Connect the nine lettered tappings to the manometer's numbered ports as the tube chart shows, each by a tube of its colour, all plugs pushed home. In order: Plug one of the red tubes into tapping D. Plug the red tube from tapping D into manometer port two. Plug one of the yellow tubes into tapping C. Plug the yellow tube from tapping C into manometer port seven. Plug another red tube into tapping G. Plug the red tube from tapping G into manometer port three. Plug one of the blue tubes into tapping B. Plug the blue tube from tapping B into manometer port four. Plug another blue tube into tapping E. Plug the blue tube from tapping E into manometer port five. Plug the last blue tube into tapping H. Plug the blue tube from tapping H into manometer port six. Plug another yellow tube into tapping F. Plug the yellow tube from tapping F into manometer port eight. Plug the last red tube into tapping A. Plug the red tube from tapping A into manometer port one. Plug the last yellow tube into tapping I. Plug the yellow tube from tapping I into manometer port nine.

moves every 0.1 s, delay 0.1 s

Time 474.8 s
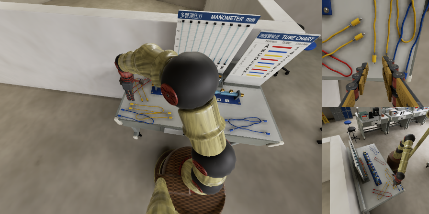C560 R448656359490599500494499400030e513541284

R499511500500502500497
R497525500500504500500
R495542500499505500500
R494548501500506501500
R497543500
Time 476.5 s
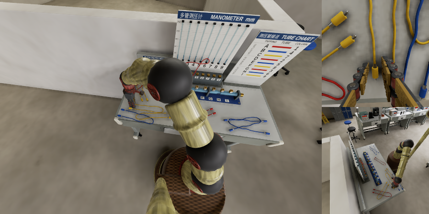C560 R445682359490600500485499401027e505550293

hold
hold
hold
hold
hold
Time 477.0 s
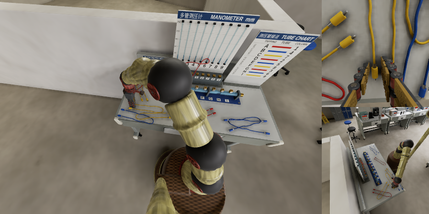C560 R445682360490599499484498401018e505550294

hold
hold
hold
R502501499501500500500
hold
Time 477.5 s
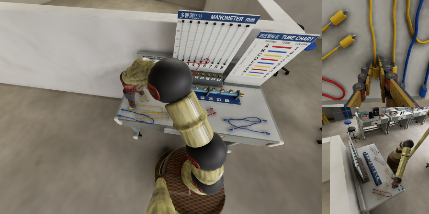C560 R445682360490599500484498401012e505550293

hold
hold
R502493499
R504485500502499499500
R511473502505496497500
R521465503509493495500
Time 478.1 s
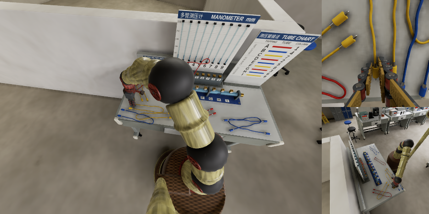C560 R446679359491600502485500401012e508547290

R535461506515489490500
R547462509520486485500
R555464512523484481500e519478469
R560466514524483477500e519481470
R563467515524482475500e518486473
